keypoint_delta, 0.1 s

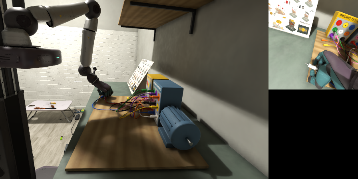R -185 323 965, 2 94 34, 100 0 -7, 8, tips 18 30 107, 18 64 108, 6 43 74, -10 40 66, -21 39 59. Base. Camera 1154, 2 26 97, 100 -6 0

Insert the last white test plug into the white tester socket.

R500503500t500500500i500500500m500500500r500500499l500500500 B500500500
